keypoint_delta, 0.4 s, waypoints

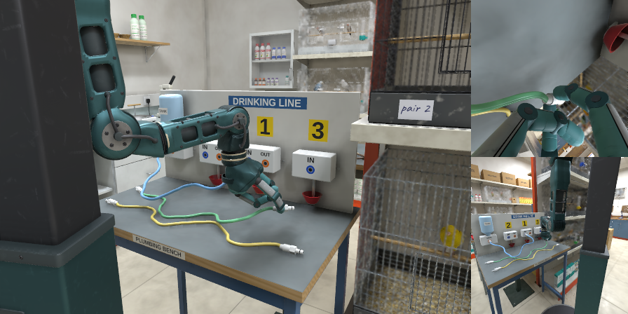R 94 315 752, 68 73 1, 73 -68 1, 22, tips 0 30 107, 13 7 151, -13 7 151. Base. Camera 1236, 0 24 97, 100 2 0

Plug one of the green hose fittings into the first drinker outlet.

R472473516488496564474502590t500500500i477486483m523487483 B500500500
